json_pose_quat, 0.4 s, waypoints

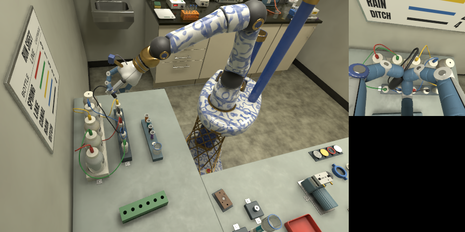R 500 -388 1195, 46 -58 -67, -88 -40 -26, 2, tips 0 -14 132, 1 1 132, -10 6 131. Base. Camera 920 17 1706, -64 -20 -74, -43 89 13
{"arm": {"position": [0.500, -0.388, 1.195], "rotation": [0.108, 0.742, -0.535, 0.388], "gripper": 0.002, "thumb": [0.000, -0.014, 0.132], "index": [0.001, 0.001, 0.132], "middle": [-0.010, 0.006, 0.131]}, "base": [0.000, 0.000, 0.000]}

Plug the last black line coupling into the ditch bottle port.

{"arm": {"position": [0.414, -0.525, 1.170], "rotation": [0.203, 0.711, -0.447, 0.504], "gripper": 0.000, "thumb": [0.000, -0.007, 0.128], "index": [-0.008, -0.005, 0.124], "middle": [-0.003, 0.002, 0.126]}}
